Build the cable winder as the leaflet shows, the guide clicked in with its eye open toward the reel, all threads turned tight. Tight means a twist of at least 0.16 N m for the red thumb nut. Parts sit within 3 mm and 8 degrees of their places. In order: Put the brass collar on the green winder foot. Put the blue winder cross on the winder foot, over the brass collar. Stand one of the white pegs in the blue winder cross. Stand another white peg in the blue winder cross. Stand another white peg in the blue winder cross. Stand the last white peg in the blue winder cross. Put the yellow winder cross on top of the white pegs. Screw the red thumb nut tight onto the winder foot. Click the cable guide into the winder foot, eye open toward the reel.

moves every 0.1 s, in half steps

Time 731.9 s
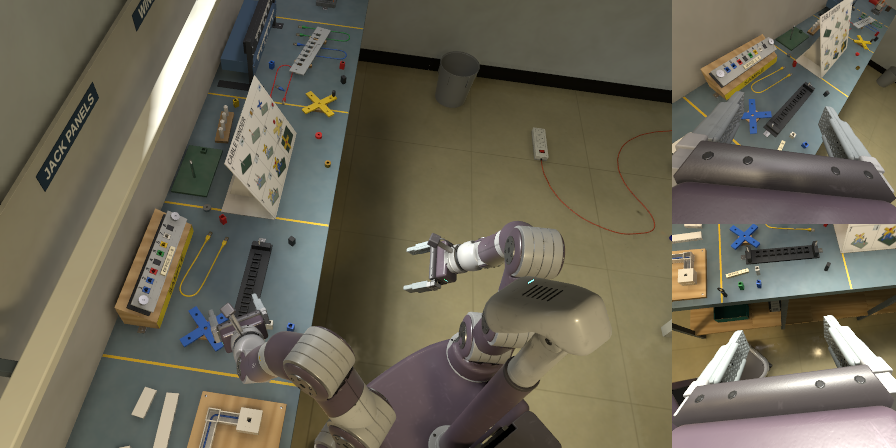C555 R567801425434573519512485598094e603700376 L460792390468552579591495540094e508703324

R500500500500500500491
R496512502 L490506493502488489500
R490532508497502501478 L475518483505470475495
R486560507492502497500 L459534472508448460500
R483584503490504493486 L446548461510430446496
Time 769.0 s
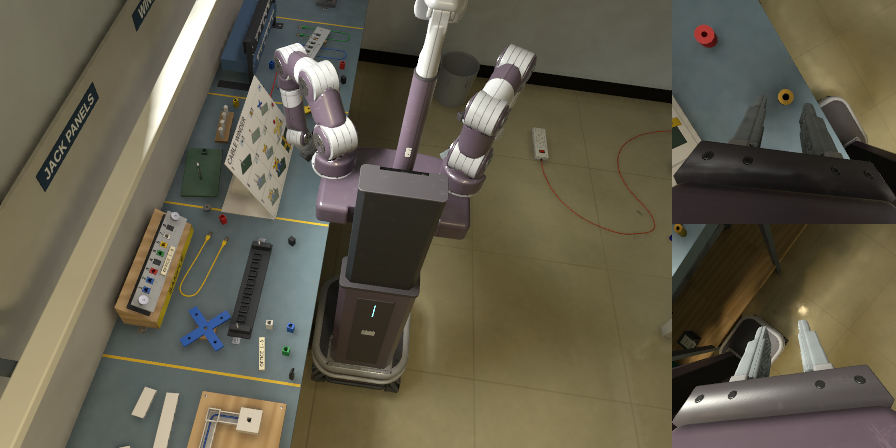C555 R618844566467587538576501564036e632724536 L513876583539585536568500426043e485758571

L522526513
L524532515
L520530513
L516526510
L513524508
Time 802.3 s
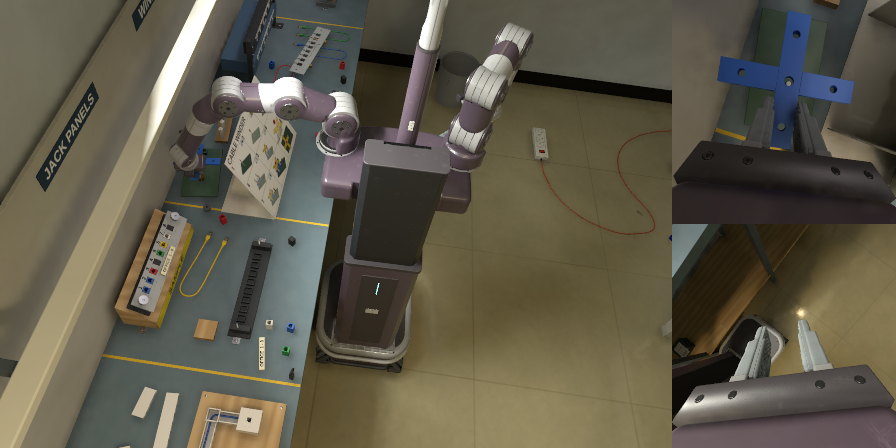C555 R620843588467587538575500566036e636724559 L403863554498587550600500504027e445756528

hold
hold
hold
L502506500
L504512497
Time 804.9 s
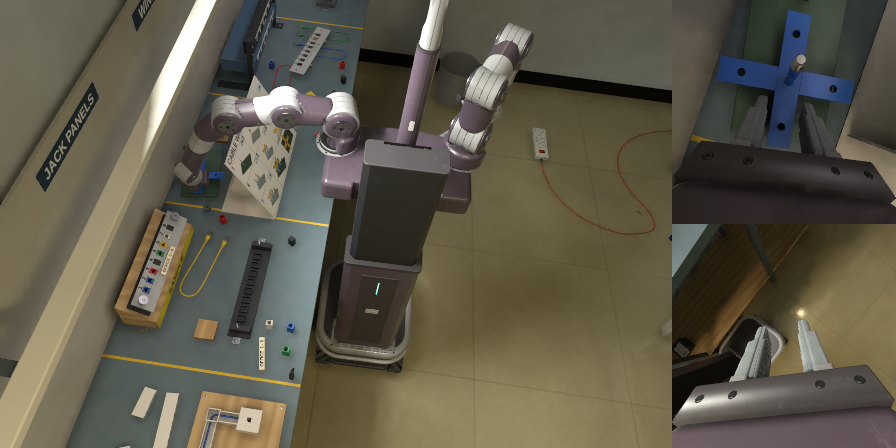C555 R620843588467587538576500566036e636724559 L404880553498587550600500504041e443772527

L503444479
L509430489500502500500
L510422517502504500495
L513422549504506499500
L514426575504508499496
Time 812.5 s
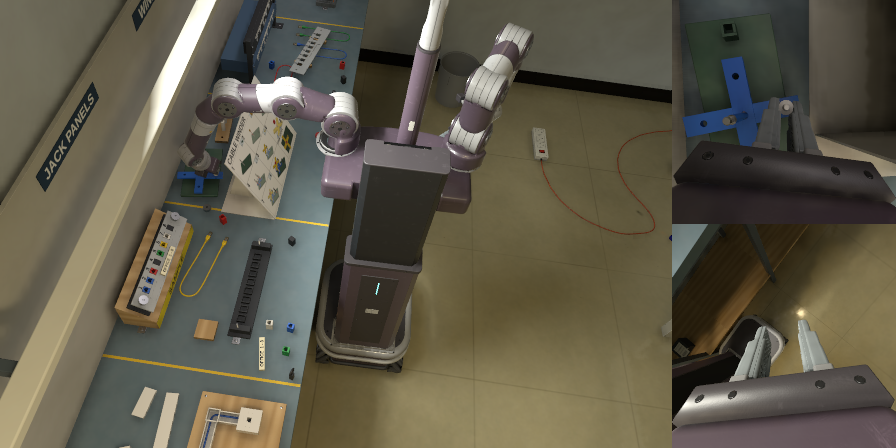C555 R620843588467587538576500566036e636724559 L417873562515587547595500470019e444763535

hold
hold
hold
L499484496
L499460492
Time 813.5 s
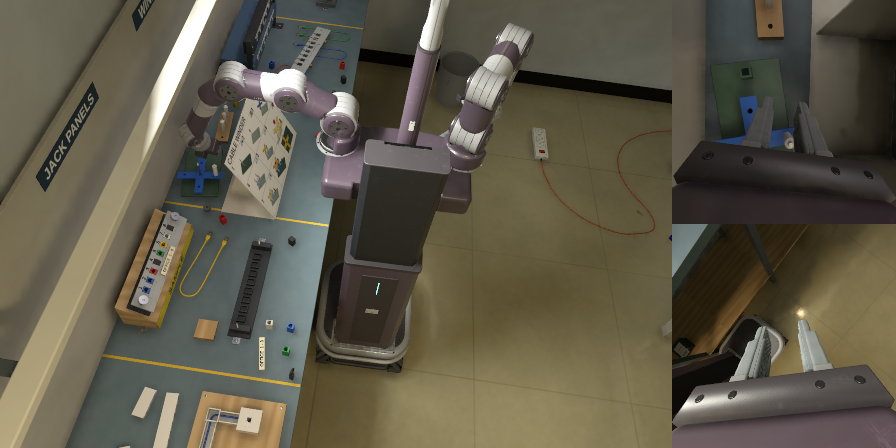C555 R620843588467587538576500566036e636724559 L416863578513586549597500474028e446755543

L499500615504492499500
L499500615506492499500
L499500615506492499500
L498506609504490501500
L498514603500490502500
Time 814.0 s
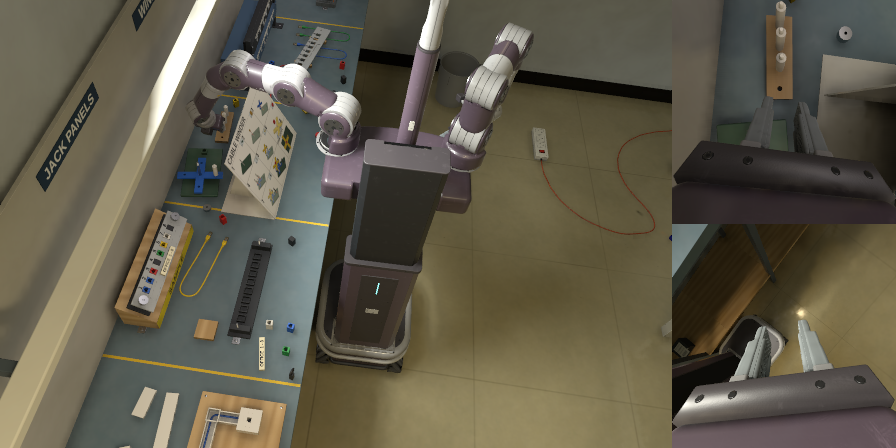C555 R620843588467587538576500566036e636724559 L415864607510585552598500481028e448759560

L497520585498490500500
L498524559494492501500
L500520532494494503500
hold
L502500502
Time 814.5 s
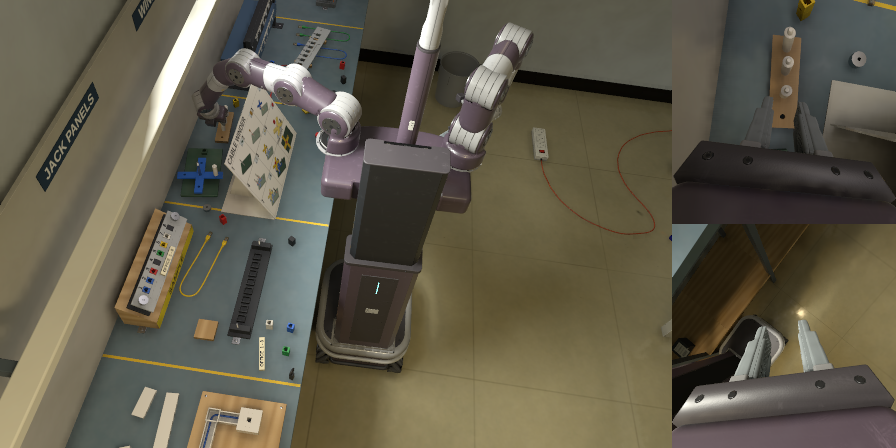C555 R620844588467587538576500566036e636724559 L415869618507587549599500486028e450765570

L502498498
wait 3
L502498498
hold
hold
L503516506500498500500
L506532515
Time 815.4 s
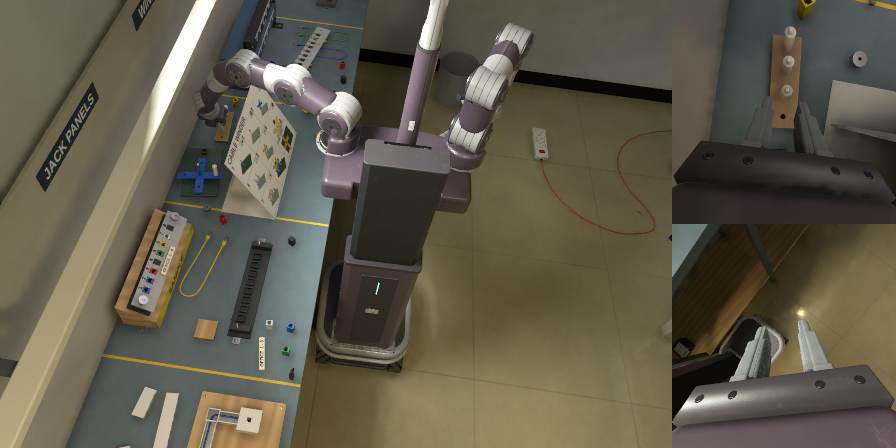C555 R620843588467587538576500566036e636724559 L415869618507587549599500486028e450766570

L507538519
L505534520
L504530518
L504524514
L503512508
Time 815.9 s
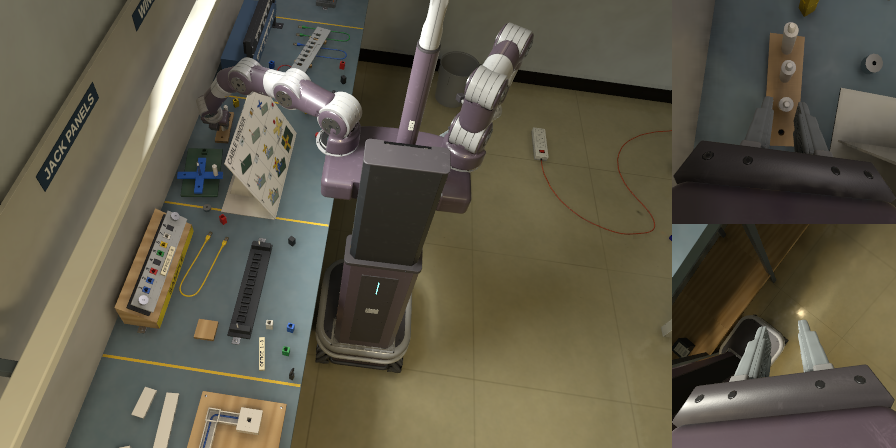C555 R620843588467587538576500566036e636724559 L416880623507587549599500487028e451776573

hold
hold
hold
hold
L502498498502500500472
hold
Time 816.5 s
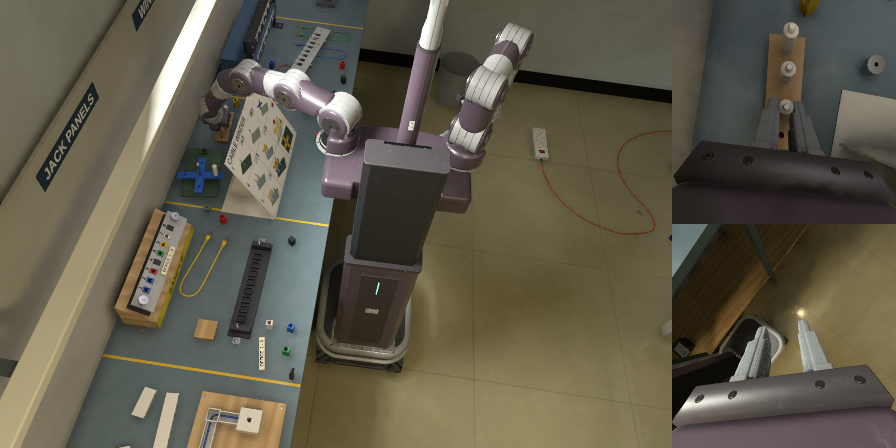C555 R620844588467587538576500566036e636724559 L416880624507587549599500487017e451777573

hold
hold
L500494498
L500474498
L499448496
L496426484502496500500
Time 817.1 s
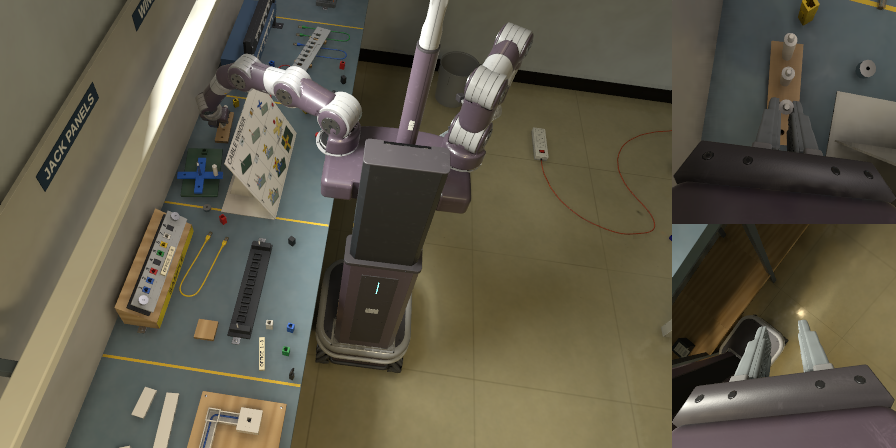C555 R620844588467587537576500566036e636724559 L416874623506586550599500488014e451772573

L490418467506490499500
L480424444508482499500
L472438423508476499500
L463462406504472499500
L460484396500468498500
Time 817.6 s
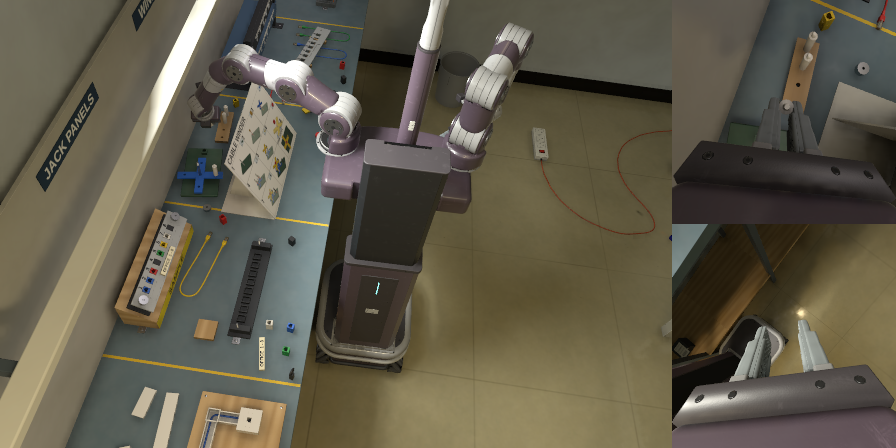C555 R620843588467587538576500566036e636724559 L408859606496584555600500507014e450755562

L459496392500468498500
L457498393500468500500
L459498392498468500500
L459498392498468500500
L459500392498468500500
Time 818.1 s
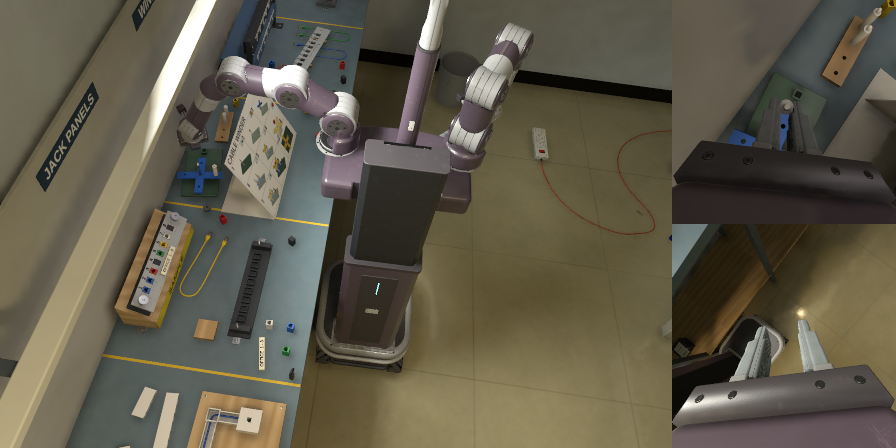C555 R620843588467587538576500566036e636724559 L397859579481584551594500535014e447753545

L460504394498468500500
L466526410496472499500
L475548433494476499500
L487556461494484497500
L496544486494492497500
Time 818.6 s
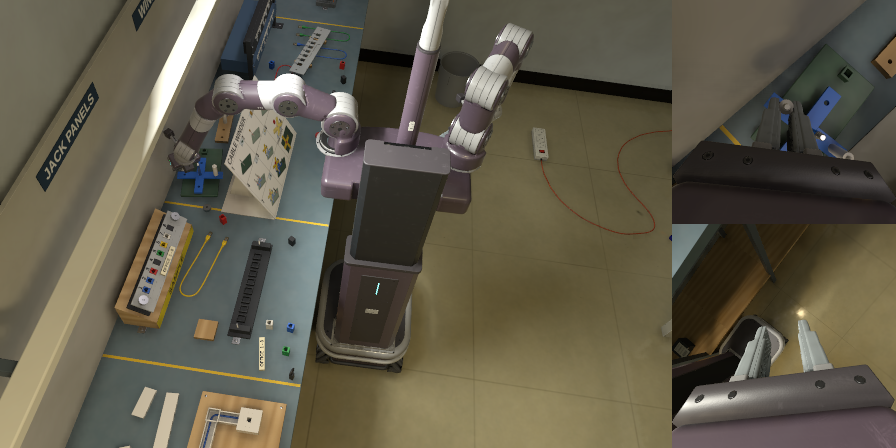C555 R620843588467587538576500566036e636724559 L390868561474586543585499553014e445760535

L502524498
L504508501
hold
hold
hold
hold
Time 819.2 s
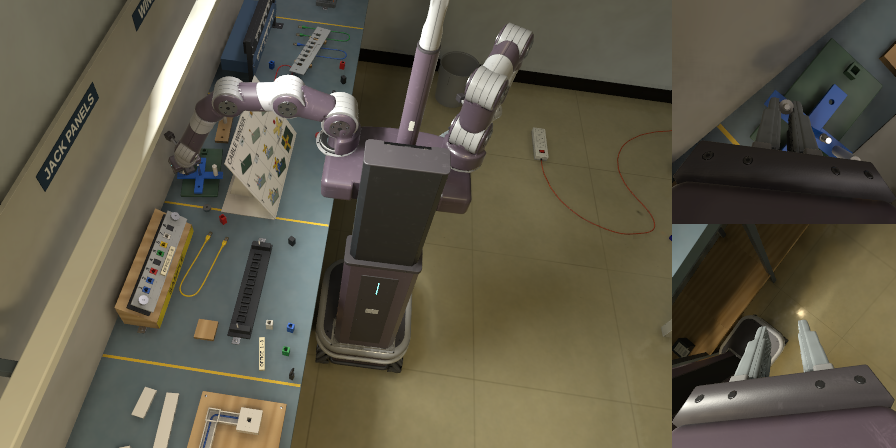C555 R620843588467587538576500566036e636724559 L390870561473587542584500554014e444762536

L500498502
hold
L502496502
hold
hold
hold
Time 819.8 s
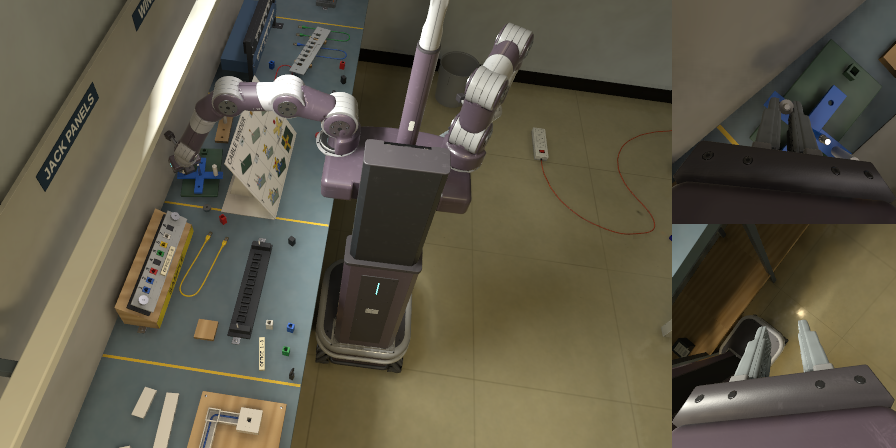C555 R620843588467587538576500566036e636724559 L390870561473587542584500554014e444762536

L502504500
L504510497498500500500
L504512497
L502510500
L502506500
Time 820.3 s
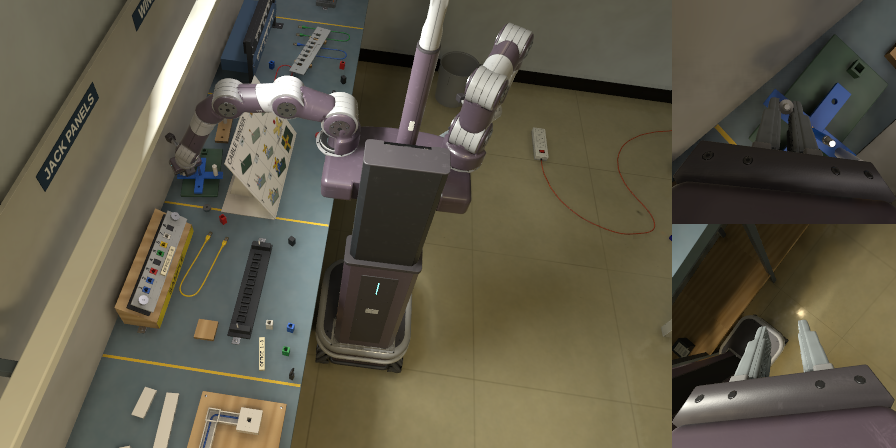C555 R620843588467587538576500566036e636724559 L390873561474587541584500554014e444764536

hold
hold
hold
L502498500500500500514
hold
hold
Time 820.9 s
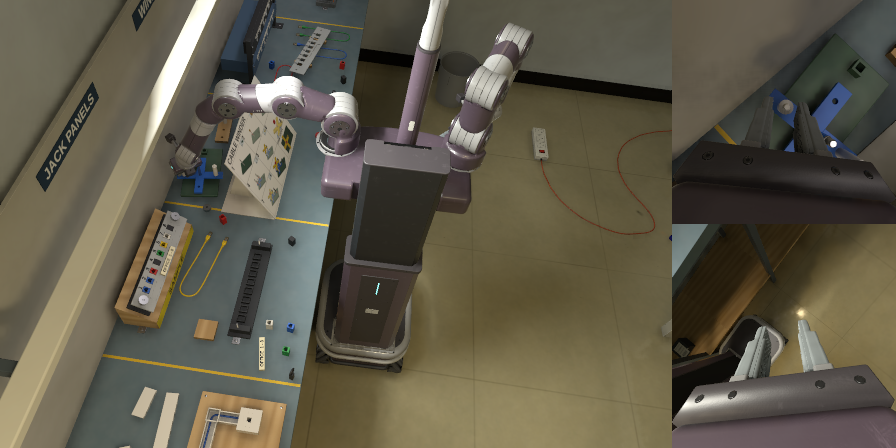C555 R620843588467587538576500566036e636724559 L390873561474587541584500554028e444765536

hold
L504484497
L505460493
L510440499502502502500
L516432516506508503500
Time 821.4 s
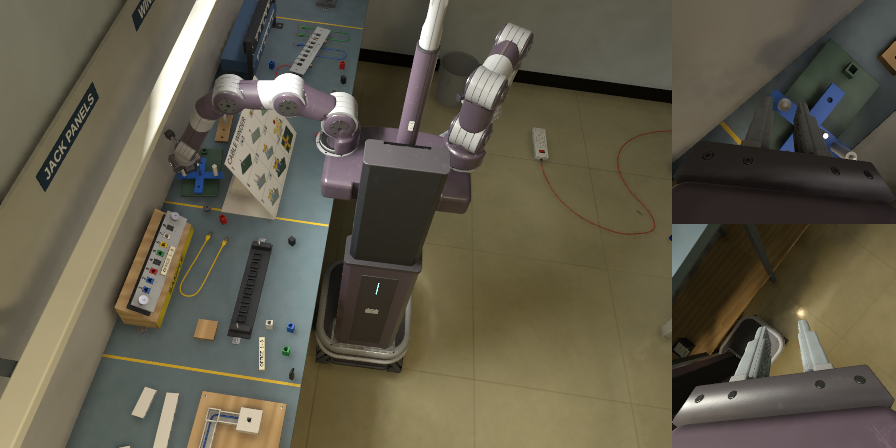C555 R620843588467587538576500566036e636724559 L391867560473587542585500553028e445758535

L524444543509516505500
L530466577506524503500
L534486600504528501500
L537494608502530500500
L538496606502530500500
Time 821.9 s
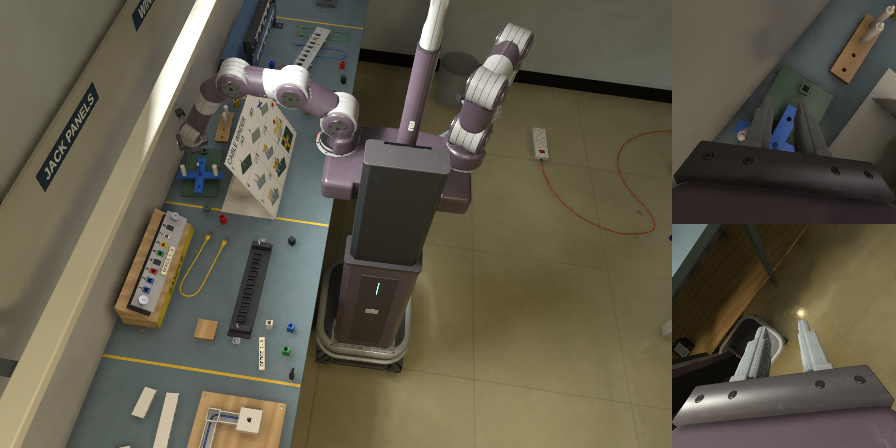C555 R620843588467587538576500566036e636724559 L398859580481584550593500535028e448752545

L538498604502530500500
L538498604502530500500
L538498604500532500500
L538502604500532500500
L538512602502530500500
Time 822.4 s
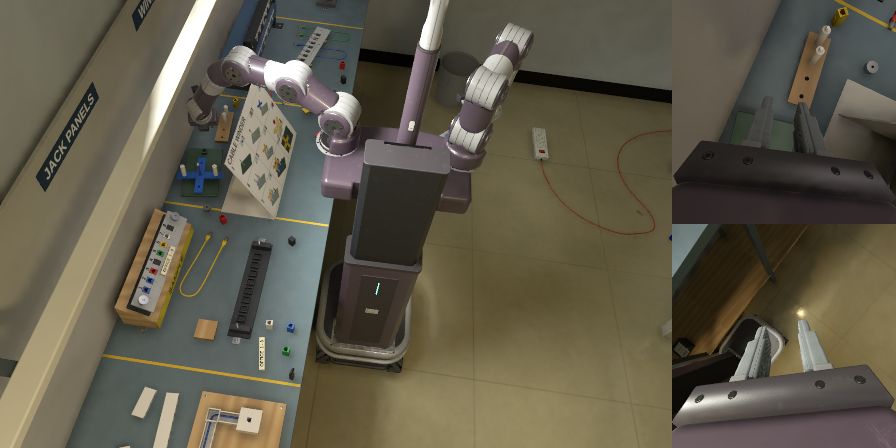C555 R620843588467587538576500566036e636724559 L408859607495584554600500508028e450755561

L535522596500528500500
L531534585494524501500
L527538567492520501500
L518534546494514501500
L509522525498508500500
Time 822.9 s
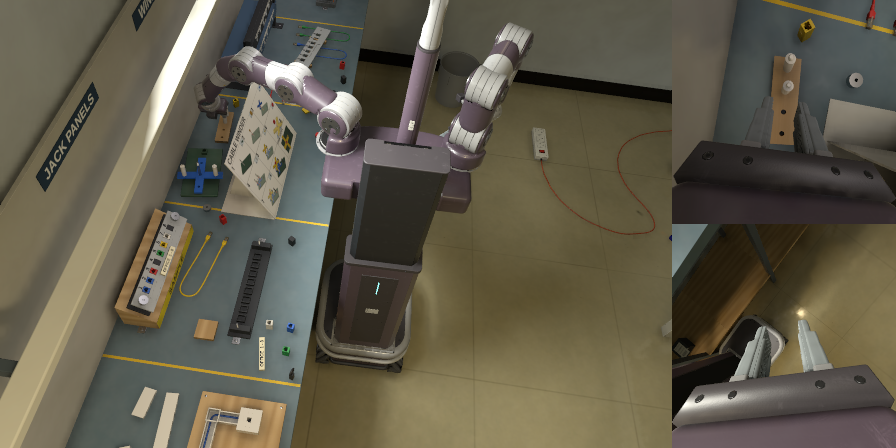C555 R620844588467587538576500566036e636724559 L415867626506586550599500489028e452767574

hold
L502498500
hold
hold
hold
hold
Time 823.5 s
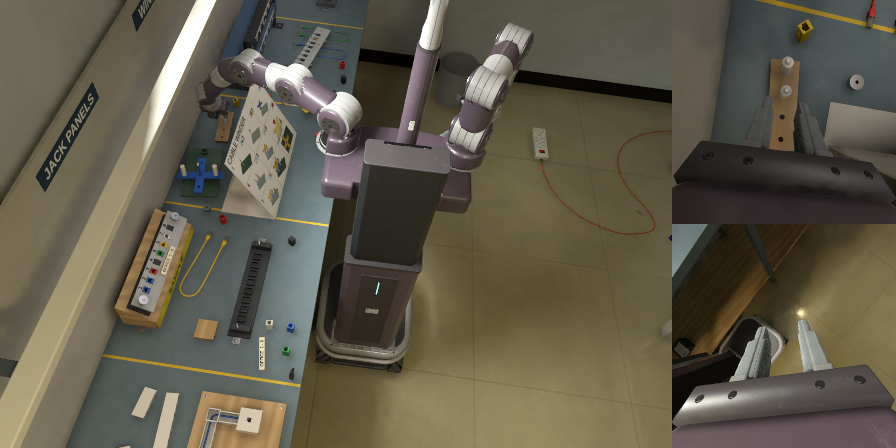C555 R620844588467587538576500566036e636724559 L415869628507587549599500487028e453769575

L501498496
hold
L501496496
hold
hold
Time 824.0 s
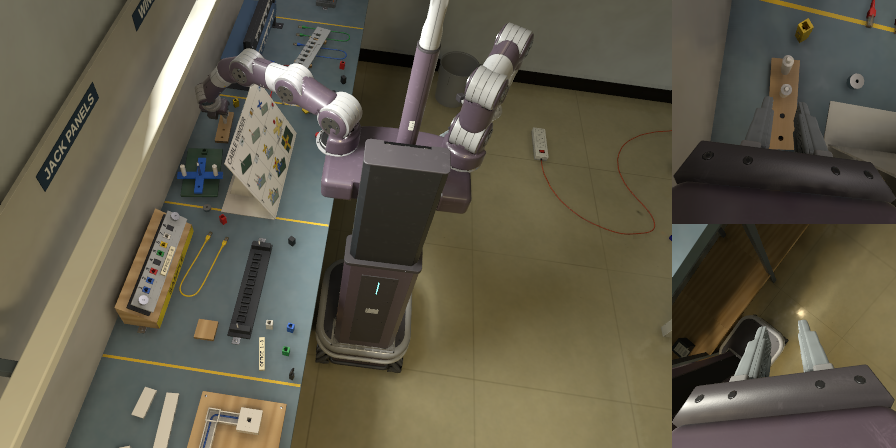C555 R620844588467587538576500566036e636724559 L415869628507587549599500487028e453769575

L503514510
L504532518
L507540521
L505534520500500502500
L504530518
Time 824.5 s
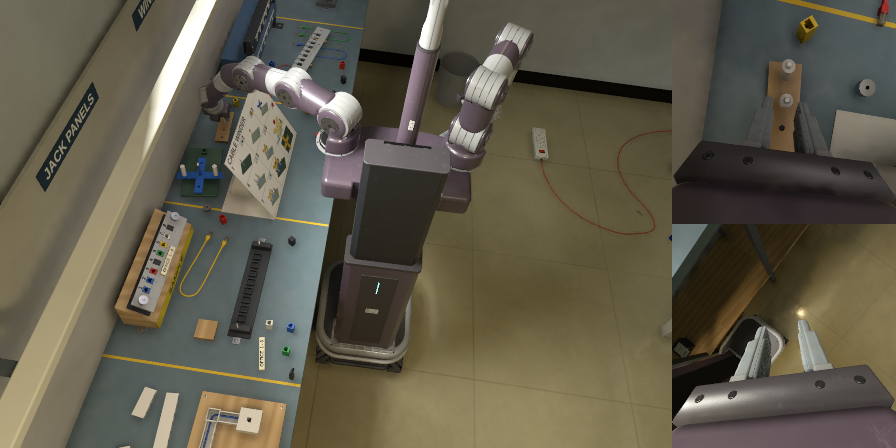C555 R620843588467587538576500566036e636724559 L416877632507587549599500487028e453777577

L504524514
L503514508
hold
hold
hold
L502496498500500500472
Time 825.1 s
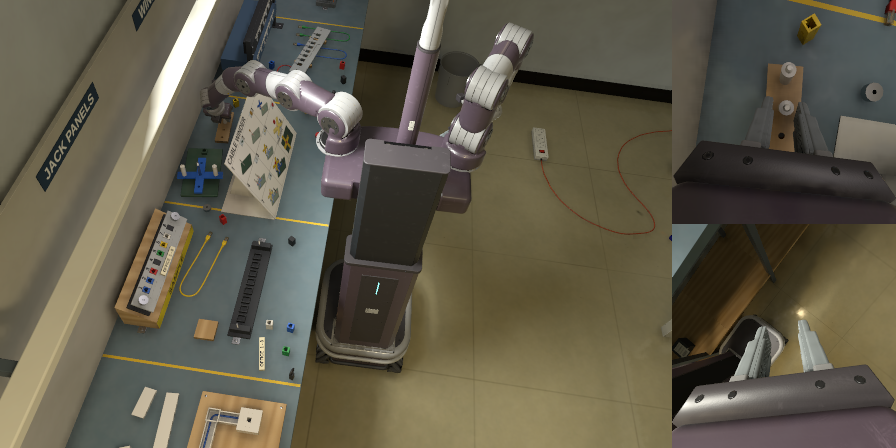C555 R620844588467587538576500566036e636724559 L416880634506587549599500487028e454782578

hold
hold
hold
L502494498
L501474496
L499452492
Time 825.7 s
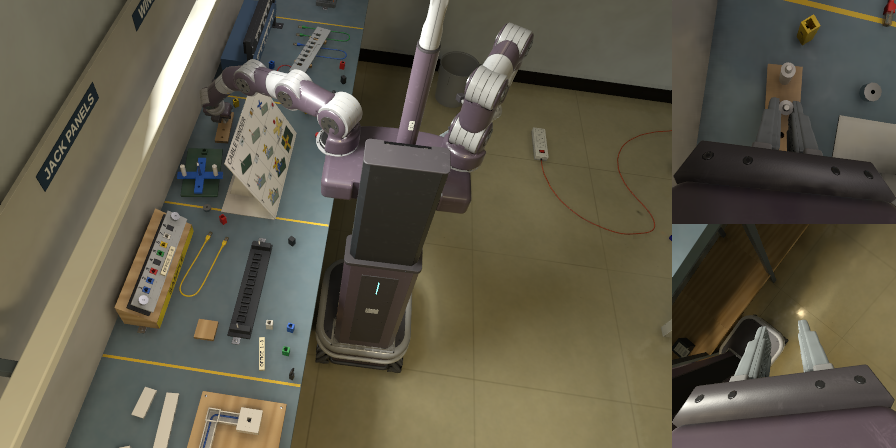C555 R620844588467587538576500566036e636724559 L416878634506587549599500487014e454780578

L496438472502496500500
L493436448504492499500
L486436427506490499500
L482442412508490497500
L481454402506486497500
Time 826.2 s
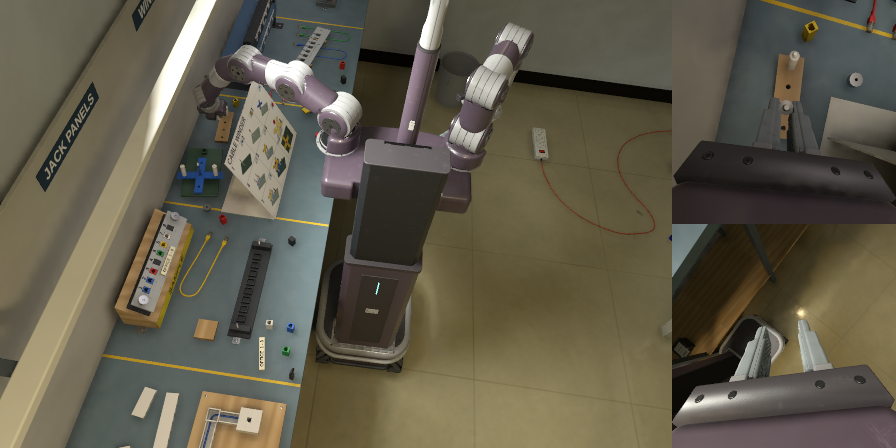C555 R620844588467587538576501566036e636724559 L413863621503585553600500494014e452761569

L480468396502484500500
L480482394500482500500
L478496392500482498500
L478510392498482498500
L478524394496482499500
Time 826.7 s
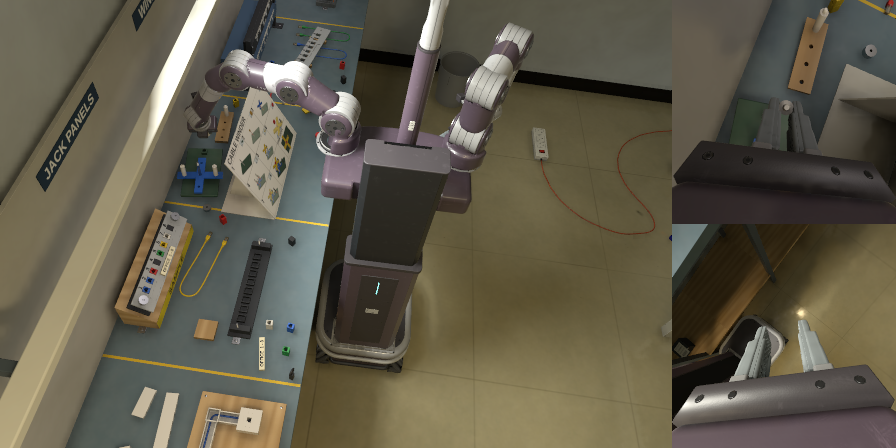C555 R620843588467587538576500566036e636724559 L407860594495584554600500509014e448754552

L481538404494482501500
L485546415492484499500
L490542437492488499500
L492530457494492501500
L497514478
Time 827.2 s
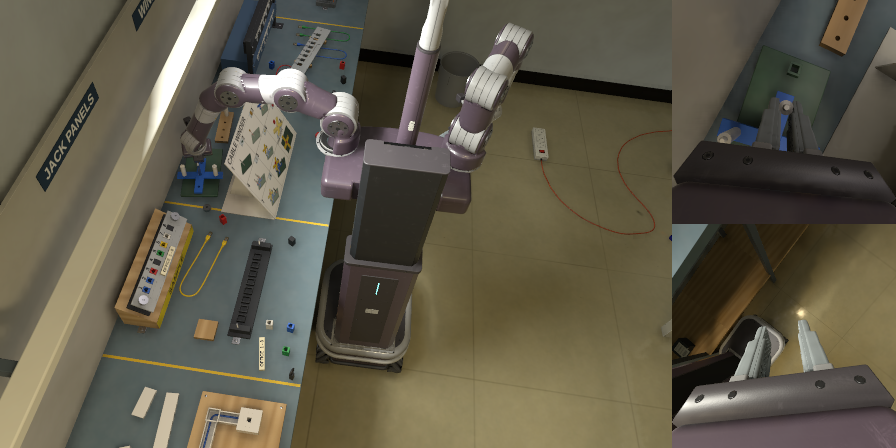C555 R620843588467587538576500566036e636724559 L403870575490587549598500521014e446761542

L501504492
hold
hold
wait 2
L502498502
hold
